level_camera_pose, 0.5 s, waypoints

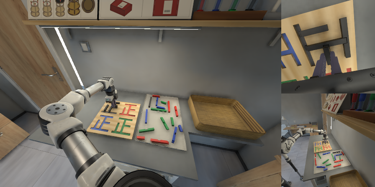R -219 553 552, 3 100 0, 18 0 98, 13. Base. Head 3 38. Camera 600, 0 62 79, 100 0 0
R445638388503600500518500598013 B500500500 E500500

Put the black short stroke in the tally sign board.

R445641388503600500518500598000 B500501500
